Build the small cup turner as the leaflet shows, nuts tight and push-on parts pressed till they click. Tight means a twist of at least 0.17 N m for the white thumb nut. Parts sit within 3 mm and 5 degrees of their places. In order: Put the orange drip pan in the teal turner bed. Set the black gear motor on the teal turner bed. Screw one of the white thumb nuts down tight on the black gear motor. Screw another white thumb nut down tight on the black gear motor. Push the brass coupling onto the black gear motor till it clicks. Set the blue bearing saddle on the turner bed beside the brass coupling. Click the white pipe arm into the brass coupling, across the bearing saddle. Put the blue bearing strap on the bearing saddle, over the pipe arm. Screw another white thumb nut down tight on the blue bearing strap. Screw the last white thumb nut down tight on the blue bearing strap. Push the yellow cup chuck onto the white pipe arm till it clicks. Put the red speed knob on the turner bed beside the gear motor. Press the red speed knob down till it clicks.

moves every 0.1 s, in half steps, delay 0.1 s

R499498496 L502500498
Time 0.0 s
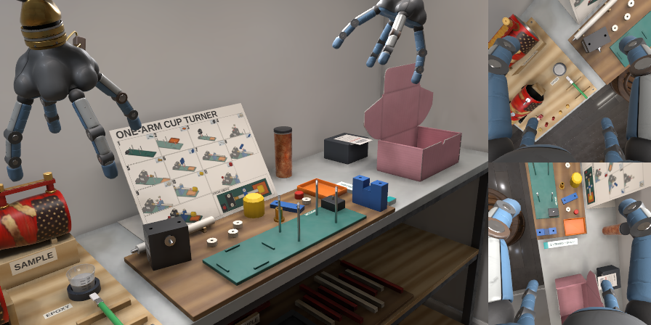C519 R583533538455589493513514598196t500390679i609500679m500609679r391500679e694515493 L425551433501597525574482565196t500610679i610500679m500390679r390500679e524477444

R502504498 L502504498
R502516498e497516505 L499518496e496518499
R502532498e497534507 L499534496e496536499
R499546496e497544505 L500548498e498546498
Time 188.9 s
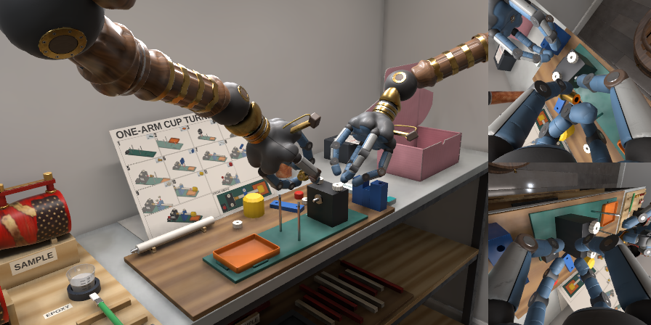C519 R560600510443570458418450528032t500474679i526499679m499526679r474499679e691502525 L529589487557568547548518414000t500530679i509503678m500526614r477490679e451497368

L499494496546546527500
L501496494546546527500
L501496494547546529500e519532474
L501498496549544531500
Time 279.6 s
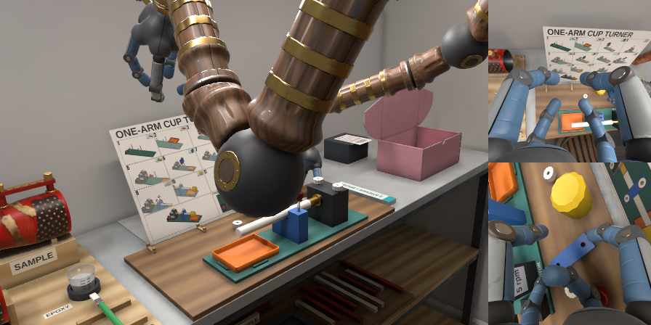C519 R522622523468579447540562567015t500440678i551501679m500474613r447500680e631525519 L456532480476582552516450585054t500537679i536500679m500464679r463500679e503546373

Ri492500496r512505495
Ri492499498
Ri493498500r513504496
hold
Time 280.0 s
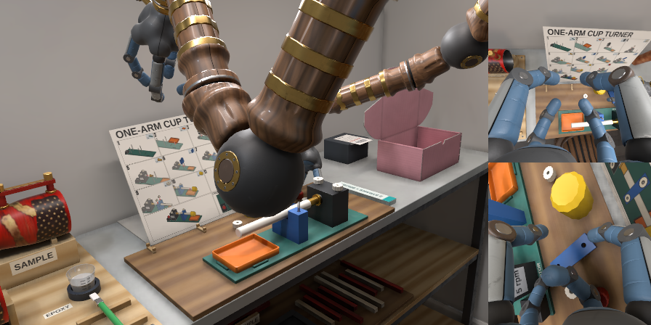C519 R522623522469579447541562567015t500440678i552500677m500474613r447501678e631525519 L456532480476582552516450585054t500537679i536500679m500464679r463500679e503546373

R502494502
R502486500
R502468498
R501444496500502500500e522486518
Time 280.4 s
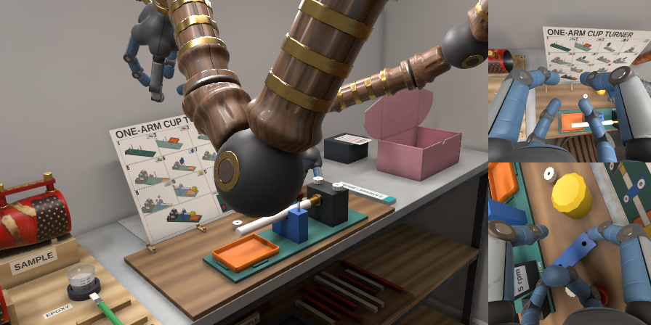C519 R522620522468579447541562568015t500440678i554499679m500474613r449505677e633524520 L456532480476582552516450585054t500537679i536500679m500464679r463500679e503546373

R500420492500506500500e535480523
R501404484500508500500e541480522
R501394475500508500500e542482518
R501392465500508500500e540486514
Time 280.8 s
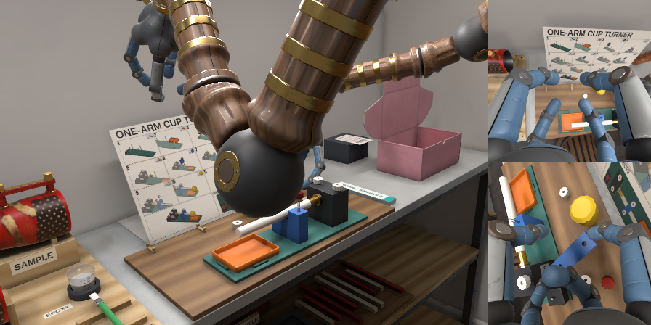C519 R522600520466579450544561566015t500440678i554499679m500474613r449505677e643520524 L456532480476582552516450585054t500537679i536500679m500464679r463500679e503546373

R500396453498510500500e535488511
R498402443498512500500e530490506
R498412429498512500500e525496501
R499424416498512500500e518504496
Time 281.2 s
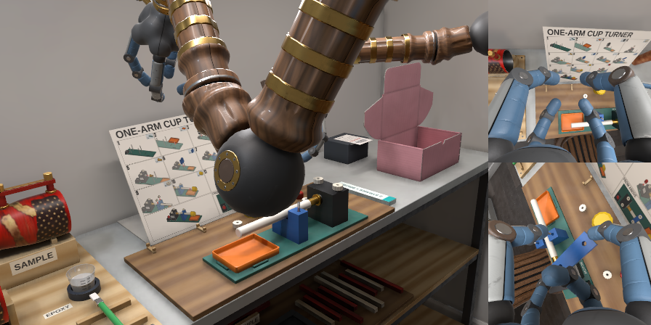C519 R521579508461580453550561562015t500440678i554499679m500474613r449505677e652518525 L456532480476582552516450585054t500537679i536500679m500464679r463500679e503546373

R497448409498514500500e513514485
R496476403498516500500e511528473
R497512405498516500500e510540459
R500550420498516500500e512548449
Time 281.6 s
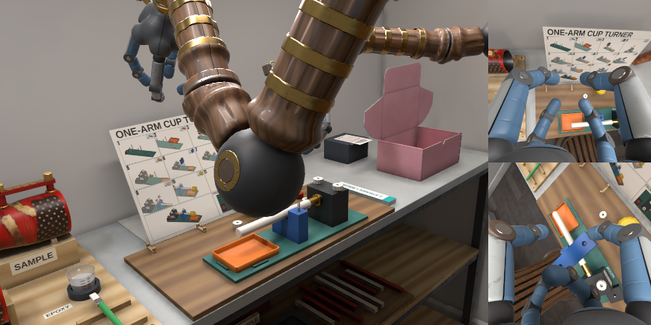C519 R520573488456579458557561555015t500440678i554499679m500474613r449505677e655524520 L456532480476582552516450585054t500537679i536500679m500464679r463500679e503546373

R500574443496514501500e511546447
R501584463498510502500e511540453
R502574481500508502500e507528464
R502550491e502516479
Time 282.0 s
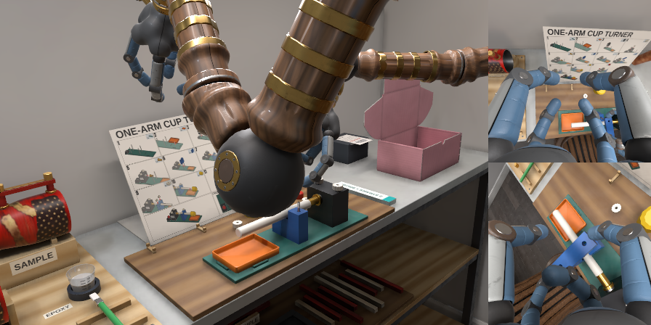C519 R519590479452578461561562549015t500440678i554499679m500474613r449505677e658533509 L456532480476582552516450585054t500537679i536500679m500464679r463500679e503546373

R504526497500502500500
R502510498
hold
hold
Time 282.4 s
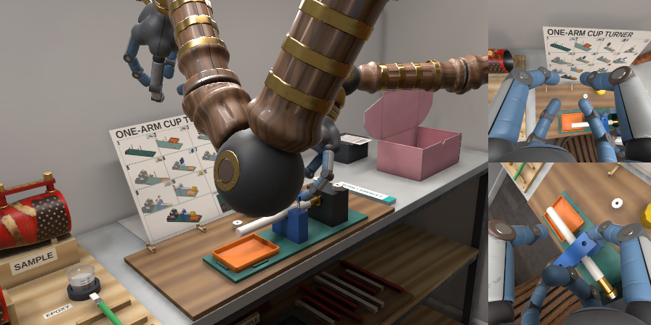C519 R519594479451578461562562548015t500440678i554499679m500474613r449505677e658534508 L456532480476582552516450585054t500537679i536500679m500464679r463500679e503546373

hold
R504498497500504500500
R504498497500508500500
R505498495500510500500
R505498495498510498500
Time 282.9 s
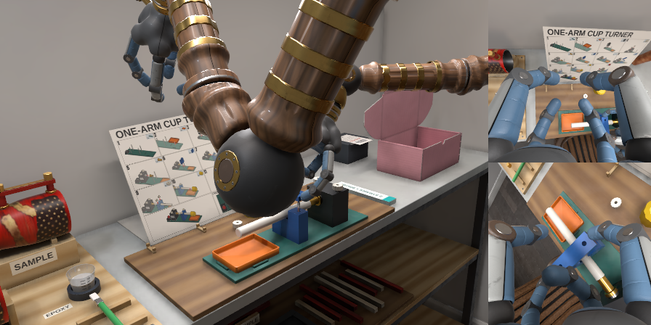C519 R520594479450578463564562546015t500440678i554499679m500474613r449505677e660535506 L456532480476582552516450585054t500537679i536500679m500464679r463500679e503546373

R504502497
R502508498
hold
hold
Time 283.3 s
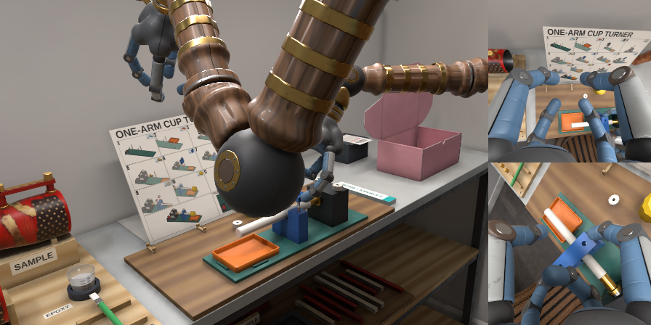C519 R520595479449578464566562543015t500440678i554499679m500474613r449505677e660536504 L456532480476582552516450585054t500537679i536500679m500464679r463500679e503546373

R502498500
hold
hold
R502502498502500502500
R500506498
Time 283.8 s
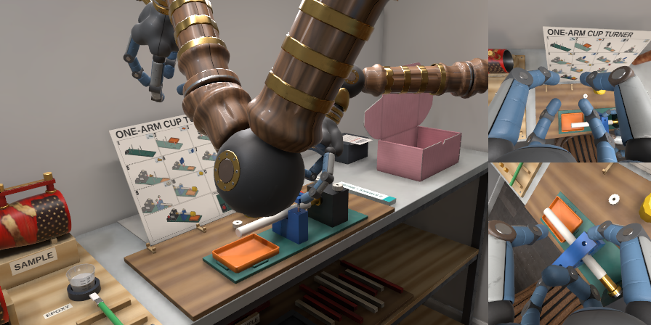C519 R520595479449578464565562543015t500440678i554499679m500474613r449505677e660536504 L456532480476582552516450585054t500537679i536500679m500464679r463500679e503546373

R502506498
R502506500
R502506500
R502506498
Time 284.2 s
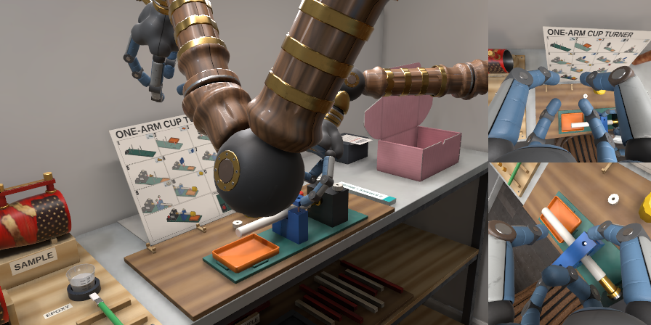C519 R520597479449578465565562543015t500440678i554499679m500474613r449505677e660536504 L456532480476582552516450585054t500537679i536500679m500464679r463500679e503546373

hold
hold
hold
R502504500
R502510500498500500500
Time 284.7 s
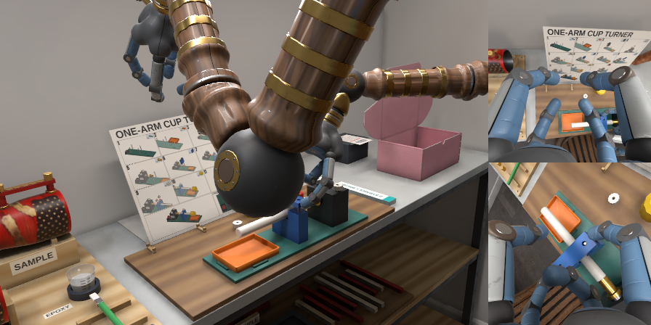C519 R520598479449578465565562543015t500440678i554499679m500474613r449505677e660536503 L456532480476582552516450585054t500537679i536500679m500464679r463500679e503546373

R502514498
R502514498
R502510498
R502508500
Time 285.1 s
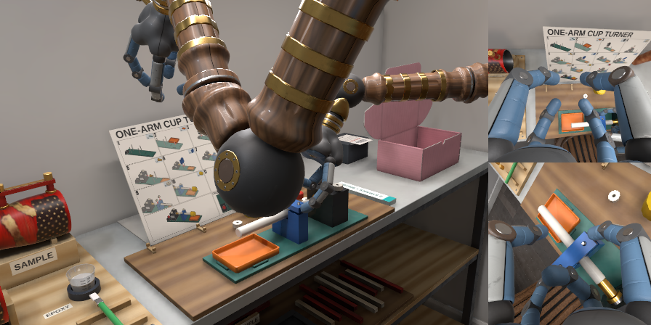C519 R520601478449578464565563543015t500440678i554499679m500474613r449505677e660537503 L456532480476582552516450585054t500537679i536500679m500464679r463500679e503546373

Re495498507
R502502500
hold
hold
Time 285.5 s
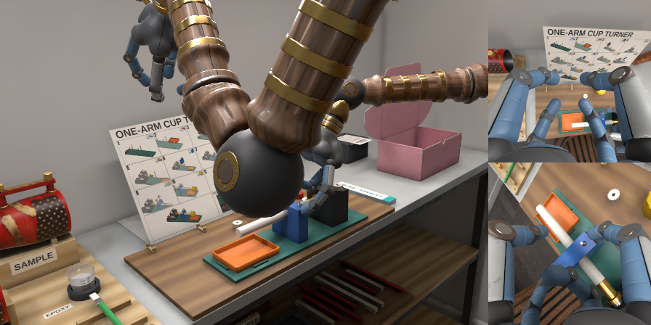C519 R520602479448578464565563543015t500440678i554499679m500474613r449504677e660537503 L456532480476582552516450585054t500537679i536500679m500464679r463500679e502546374

Ri507500500r488500500
Ri511500500r485500499
Ri515500499r485500499
Ri505501500r493498500
Ri497501500r501497502
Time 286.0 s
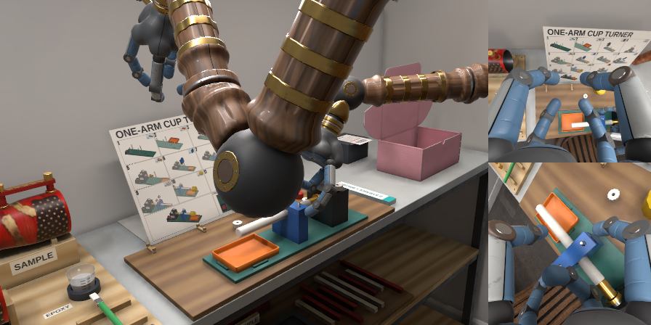C519 R520602479448578464565563543015t500440678i566499679m500474613r435504676e660537503 L456532480476582552516450585054t500537679i536500679m500464679r463500679e502546374

Ri494501500r505497502
hold
Rr503499501
Ri499500500
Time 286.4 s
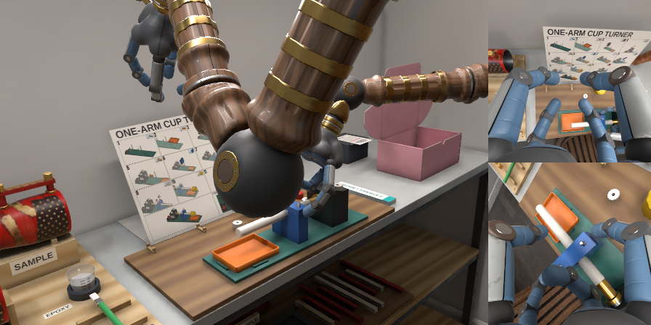C519 R520602479448578464565563543015t500440679i561500679m500474613r440501679e660537503 L456532480476582552516450585054t500537679i536500679m500464679r463500679e502546374

Rr501499500
Rr501499500
hold
R502496498
R502488498
R502476500
R502456500
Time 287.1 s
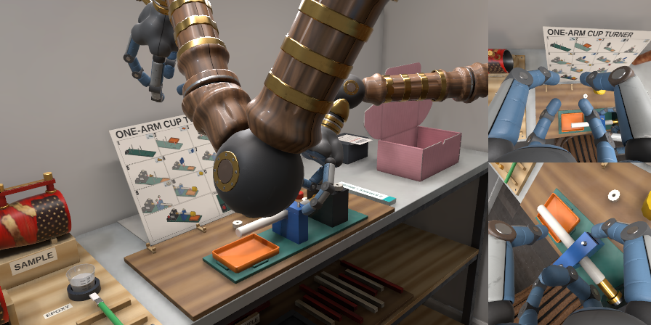C519 R520599479448578464565563543015t500440679i560500679m500474613r440500679e661537504 L456532480476582552516450585054t500537679i536500679m500464679r463500679e502546374

R502442498
R502448498
R502460498e495488515
R502478498
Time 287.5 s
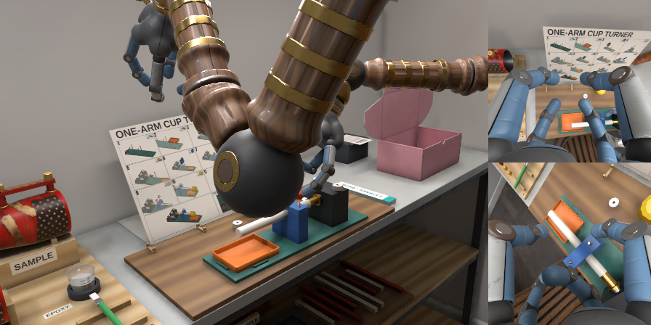C519 R520589479448578464565563543015t500440679i560500679m500474613r440500679e661535506 L456532480476582552516450585054t500537679i536500679m500464679r463500679e503546373

hold
hold
R502498498
Rt500514500i487500500m500501511r514500500
Rt500519503i490500503m500507518r510500503
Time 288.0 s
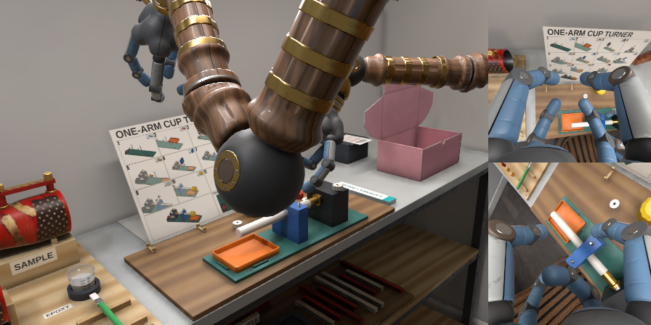C519 R520588478448578464565563543014t500440679i560500679m500474614r441500679e661534506 L456532480476582552516450585054t500537679i536500679m500464679r463500679e503546373

Rt500519502i490500503m500509519r510500503
Rt500521499i489500502m500510519r511500502
Ri486500500m500512518r514500500
Ri485500498m500513517r516500498
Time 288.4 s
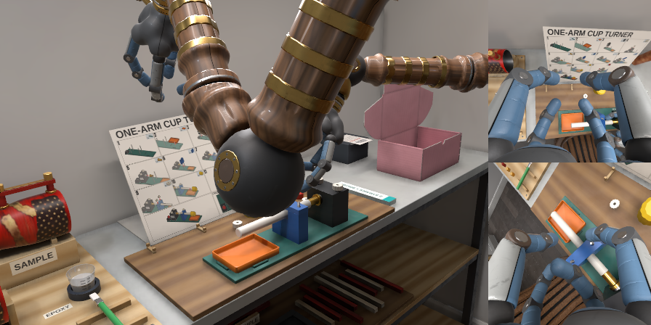C519 R520588478448578464565563543000t500468680i545500682m500484638r455500682e661534506 L456532480476582552516450585054t500537679i536500679m500464679r463500679e503546373

Ri484500497m500515517r515500497
Rm500516516
Rm500517515
Rm500519514
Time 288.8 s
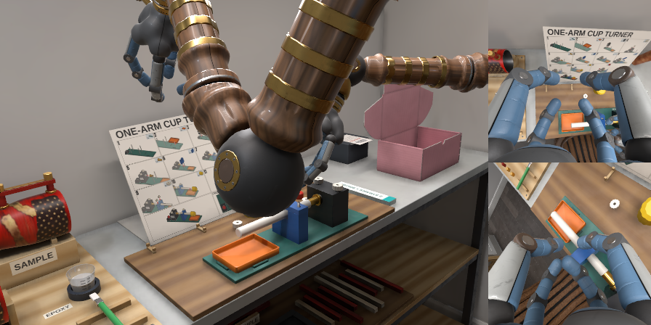C519 R520588478448578464565563543007t500473679i530500679m500499657r471500679e661534506 L456532480476582552516450585054t500537679i536500679m500464679r463500679e503546373

Rm500516511
Rm500512509
Rm500508507
R502498500502498500500m500507506
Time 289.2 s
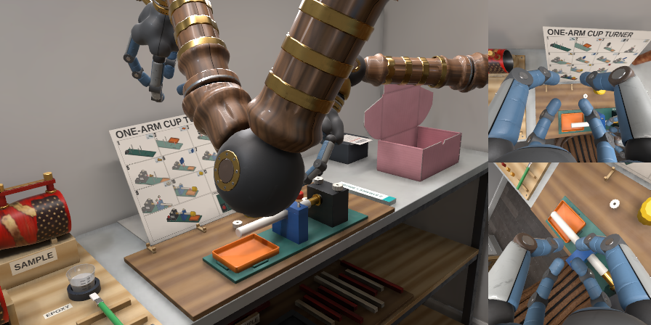C519 R520588478448578464565563543029t500473679i527500679m500521673r473500679e661534506 L456532480476582552516450585054t500537679i536500679m500464679r463500679e503546373

R502492500508492500500m500506504
R502482500515484501500
R501472506525468503500
R502466510534456505500
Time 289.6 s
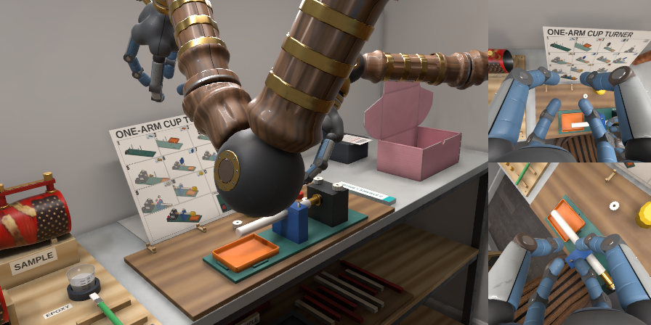C519 R520586479451580465562560550035t500473679i527500679m500527678r473500679e659532509 L456532480476582552516450585054t500537679i536500679m500464679r463500679e503546373

R505466515538448504500e459434578
R506470521540442504500e455424581
R510478529539440502500e454422573
R511484532537440501500e456422564
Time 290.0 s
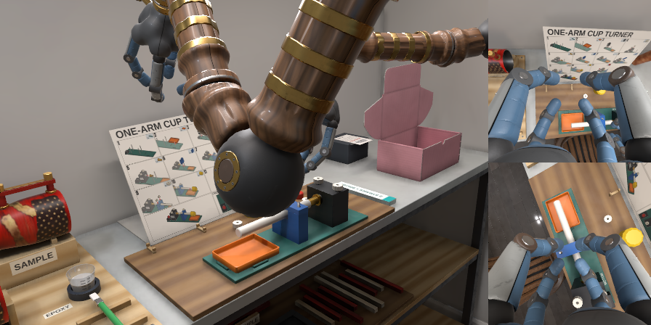C519 R522579484461588473529540587035t500473679i527500679m500527678r473500679e649515529 L456532480476582552516450585054t500537679i536500679m500464679r463500679e503546373

R512492536533438499500e457422558
R513500542530438498500e460424551
R516506546530438498500e460426543
R516510548530436496500
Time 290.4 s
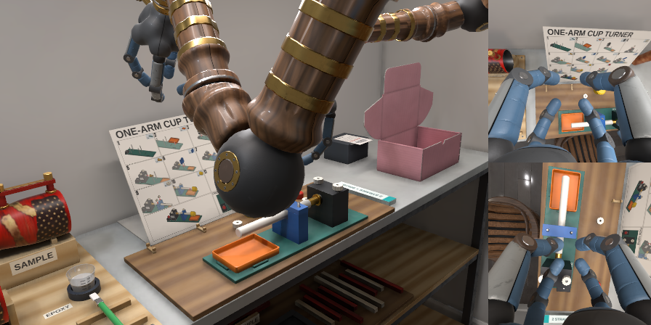C519 R525579493473594481485516598035t500473679i527500679m500527678r473500679e641498540 L456532480476582552516450585054t500537679i536500679m500464679r463500679e503546373

R516516550527434492500
R514522550525434491500
R515526552523434491500e455444520
R517530552520434490500e454452514
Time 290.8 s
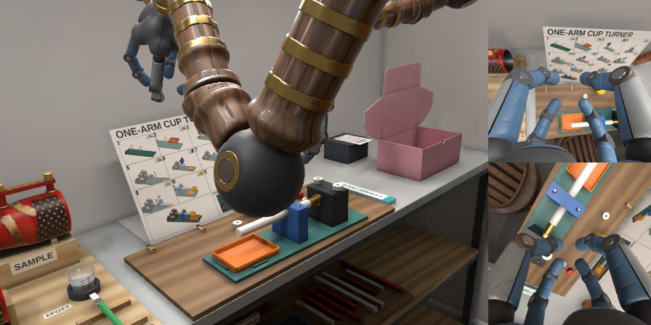C519 R528583504485598489440500580035t500473679i527500679m500527678r473500679e632485545 L456532480476582552516450585054t500537679i536500679m500464679r463500679e503546373

R515534552518436488500e453460508
R516542550516438487500e456472503
R517556554512450489500e469490498
R518568556507466493500e480512492
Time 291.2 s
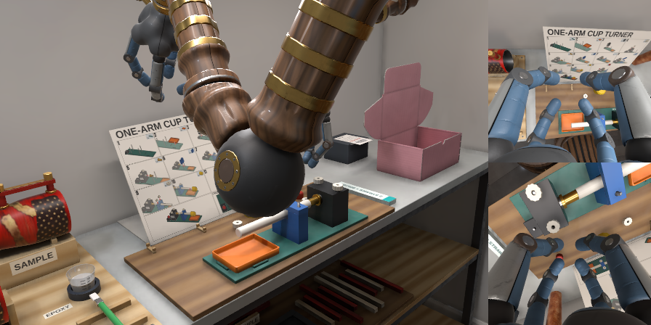C519 R531591515496600497412498547035t500473679i527500679m500527678r473500679e626480547 L456532480476582552516450585054t500537679i536500679m500464679r463500679e503546373

R517580552504482497500e489530488
R517584541502494500500e494544483
R514570528e494542483
R507546513e493528487
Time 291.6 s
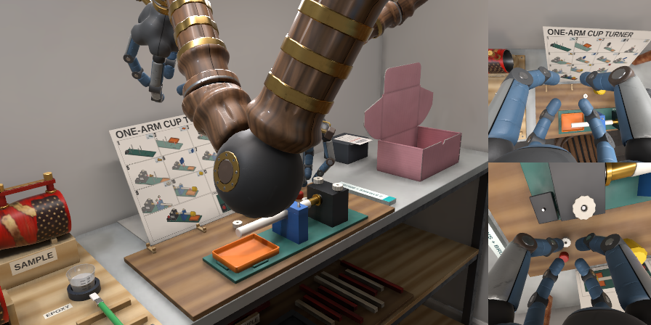C519 R535610527501600499405501532035t500473679i527500679m500527678r473500679e623487543 L456532480476582552516450585054t500537679i536500679m500464679r463500679e503546373

R503522504
hold
hold
hold
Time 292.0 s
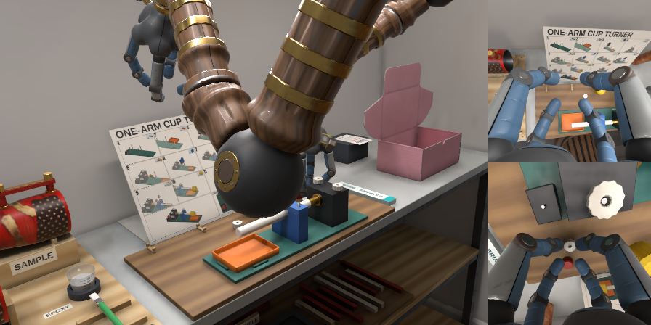C519 R536614528500600499405500532035t500473679i527500679m500527678r473500679e623488543 L456532480476582552516450585054t500537679i536500679m500464679r463500679e503546373

R502508498
R500518498502500500500
R500528498
R500530498
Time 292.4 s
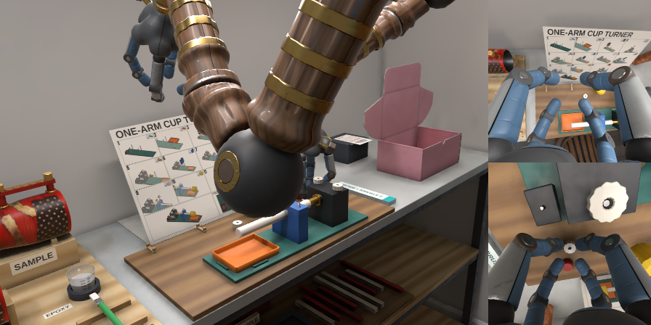C519 R535617528500600500405500532035t500473679i527500679m500527678r473500679e622491541 L456532480476582552516450585054t500537679i536500679m500464679r463500679e503546373

R502524498
R502514500
hold
R502500498
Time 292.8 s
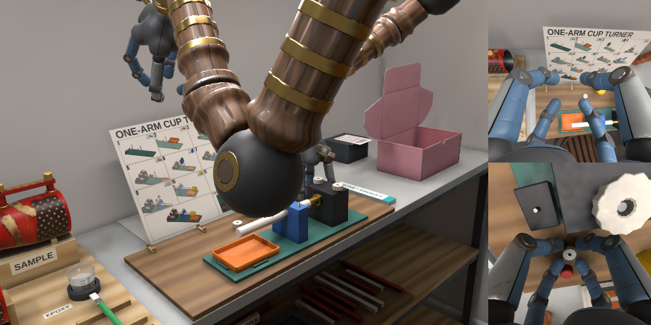C519 R535622528500600500405500532035t500473679i527500679m500527678r473500679e621493540 L456532480476582552516450585054t500537679i536500679m500464679r463500679e503546373

hold
hold
Rt500505500i496500500m500496500r505500500
hold
Rt500505500i495500500m500496500r505500500
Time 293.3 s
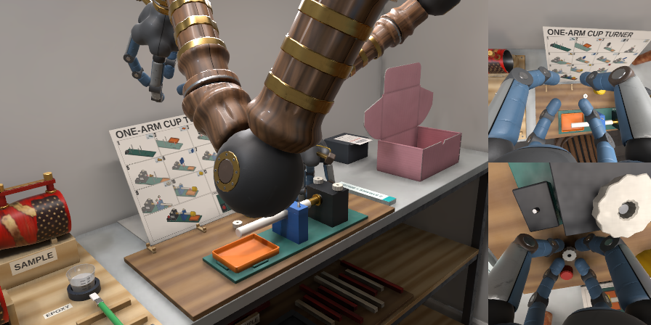C519 R535622528500600500405500532029t500476679i525500679m500525679r476500679e621493540 L456532480476582552516450585054t500537679i536500679m500464679r463500679e503546373

Rt500503500i496500500m500496500r504500500
Rt500503499i495500498m500495498r506500498
Rt500501500i498500500m500499500r502500500
Rt500503498i495500498m500496498r505500497
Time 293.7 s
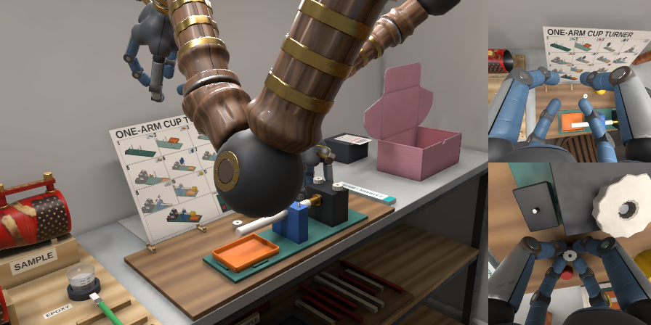C519 R535622528500600500405500532023t500479679i521500678m500521678r479500679e621493540 L456532480476582552516450585054t500537679i536500679m500464679r463500679e503546373

Rt500508496i489500494m500489495r512500494
Rt500511494i483500491m500484491r517500490
hold
Ri485500492m500486492
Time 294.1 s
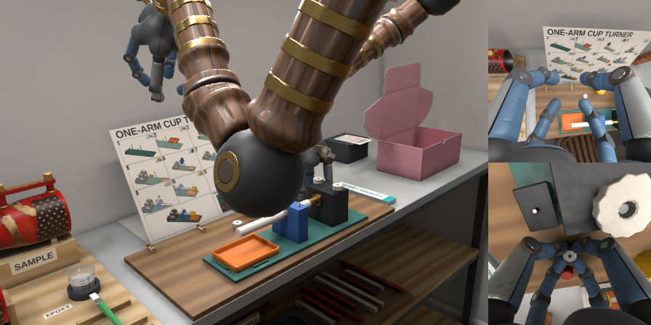C519 R535622528500600500405500532019t500481678i519500678m500520677r481500678e621493540 L456532480476582552516450585054t500537679i536500679m500464679r463500679e503546373

R502494500
R502486500
R501466496e500478510
R500442488e501466516
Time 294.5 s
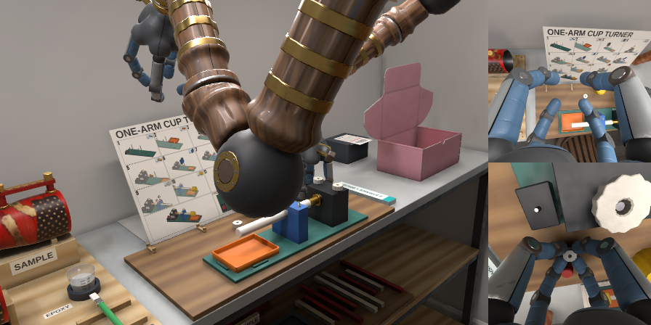C519 R535620528500600500405500532019t500481678i519500678m500519677r481500678e622493540 L456532480476582552516450585054t500537679i536500679m500464679r463500679e503546373

R497420476e502458518
R493408458i484500491e500454518
R491412447500490500500e489454515
R490426443500474498500e480458510
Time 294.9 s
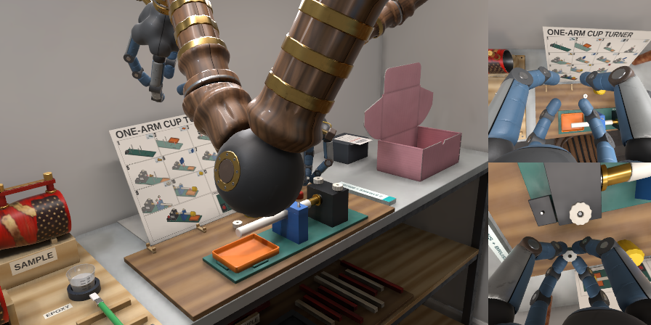C519 R534601520499600501404499529019t500481678i519500678m500519677r481500678e623481546 L456532480476582552516450585054t500537679i536500679m500464679r463500679e503546373

R489442445500458498500e471462506
R492458451498442498500e466464503
R493470458498432498500e465464501
R494474462500430500500e465468499
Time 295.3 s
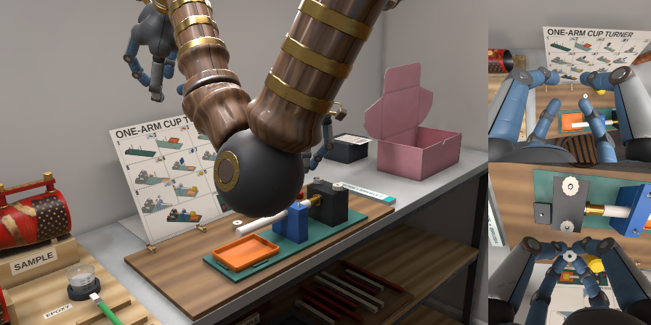C519 R532591510500600500401500489019t500481678i519500678m500519677r481500678e616472547 L456532480476582552516450585054t500537679i536500679m500464679r463500679e503546373

R494476460500430500500e463468498
R493476458500428498500e460466496
R493478458500428498500e464470495
R493482458498430500500e464472493
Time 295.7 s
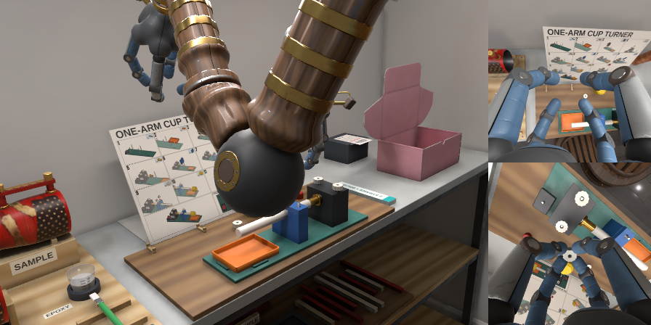C519 R530586501500600501421501439019t500481678i519500678m500519677r481500678e609465546 L456532480476582552516450585054t500537679i536500679m500464679r463500679e503546373

R494482460498430500500
R494484460500430500500
R496486462500428500500
R496488460500428498500e458474486
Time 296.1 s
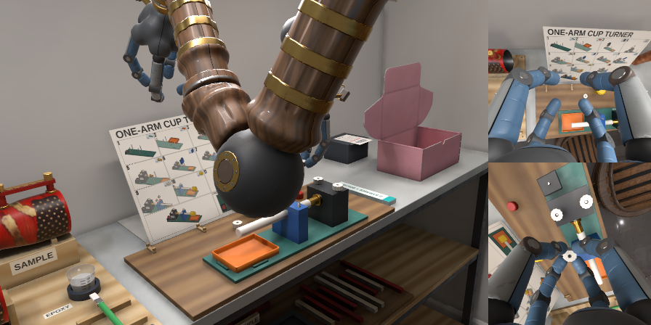C519 R528583493500600500464500407019t500481678i519500678m500519677r481500678e601459544 L456532480476582552516450585054t500537679i536500679m500464679r463500679e503546373

R494490462500430498500e458476484
R495494464500430500500e462478485
R495496464498428500500
R497498466498428500500
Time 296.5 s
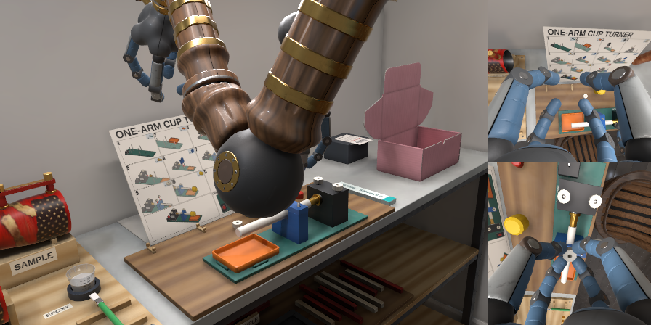C519 R527582486500600500510500401019t500481678i519500678m500519677r481500678e595455542 L456532480476582552516450585054t500537679i536500679m500464679r463500679e503546373

R497500468500430500500e468486484
R498504470500430500500e463484481
R496506472500428500500e465488481
R497508476500428500500e470492482
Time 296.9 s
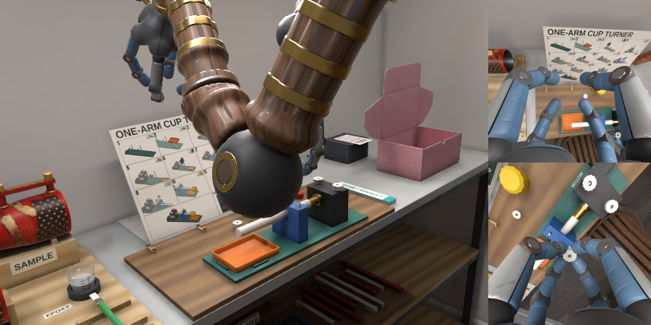C519 R525582479501600500560500420019t500481678i519500678m500519677r481500678e587451538 L456532480476582552516450585054t500537679i536500679m500464679r463500679e502546373

R497510478500430500500e472496481
R500516480500430500500e474498483 Le494496499
R501520484498428500500e476498484
R500522488498428500500e490520492
